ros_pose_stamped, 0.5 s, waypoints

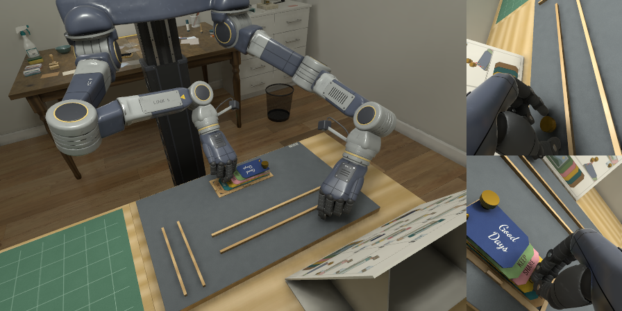R 410 4 45, 0 -10 -99, 99 14 -1, 0, tips 14 41 124, 23 48 124, 6 49 125, -10 43 58, -21 41 52. L 639 182 36, 0 0 -100, -35 94 0, 20, tips 15 -23 124, 15 -71 125, 7 -44 74, -10 -40 66, -21 -39 59. Base. Camera 955 -198 571, -73 31 -61, 44 90 -6
right_pose: {position: {x: 0.4104, y: 0.0038, z: 0.0450}, orientation: {x: 0.654, y: 0.755, z: -0.037, w: 0.034}}
right_gripper: {position: 0.0000}
right_thumb: {thumb_x: 0.0144, thumb_y: 0.0410, thumb_z: 0.1238}
right_index: {index_x: 0.0229, index_y: 0.0485, index_z: 0.1244}
right_middle: {middle_x: 0.0063, middle_y: 0.0493, middle_z: 0.1247}
right_ring: {ring_x: -0.0102, ring_y: 0.0426, ring_z: 0.0576}
right_little: {little_x: -0.0213, little_y: 0.0414, little_z: 0.0521}
left_pose: {position: {x: 0.6387, y: 0.1823, z: 0.0360}, orientation: {x: -0.176, y: 0.984, z: -0.002, w: 0.000}}
left_gripper: {position: 0.0195}
left_thumb: {thumb_x: 0.0148, thumb_y: -0.0228, thumb_z: 0.1239}
left_index: {index_x: 0.0150, index_y: -0.0707, index_z: 0.1255}
left_middle: {middle_x: 0.0065, middle_y: -0.0440, middle_z: 0.0736}
left_ring: {ring_x: -0.0100, ring_y: -0.0399, ring_z: 0.0662}
left_little: {little_x: -0.0213, little_y: -0.0389, little_z: 0.0594}
base: {forward: 0.0000, left: 0.0000, turn_left: 0.000}

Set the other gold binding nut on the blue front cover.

right_pose: {position: {x: 0.4093, y: 0.0019, z: 0.0385}, orientation: {x: 0.654, y: 0.755, z: -0.042, w: 0.035}}
right_thumb: {thumb_x: 0.0159, thumb_y: 0.0470, thumb_z: 0.1221}
right_index: {index_x: 0.0228, index_y: 0.0479, index_z: 0.1241}
right_middle: {middle_x: 0.0060, middle_y: 0.0471, middle_z: 0.1236}
right_ring: {ring_x: -0.0103, ring_y: 0.0427, ring_z: 0.0575}
right_little: {little_x: -0.0209, little_y: 0.0415, little_z: 0.0520}
left_pose: {position: {x: 0.6394, y: 0.1816, z: 0.0355}, orientation: {x: -0.176, y: 0.984, z: -0.002, w: 0.000}}
left_gripper: {position: 0.0123}
left_thumb: {thumb_x: 0.0148, thumb_y: -0.0274, thumb_z: 0.1241}
left_index: {index_x: 0.0151, index_y: -0.0637, index_z: 0.1255}
left_middle: {middle_x: 0.0065, middle_y: -0.0442, middle_z: 0.0733}
left_ring: {ring_x: -0.0100, ring_y: -0.0398, ring_z: 0.0661}
left_little: {little_x: -0.0209, little_y: -0.0390, little_z: 0.0589}
base: {forward: 0.0000, left: 0.0001, turn_left: 0.000}
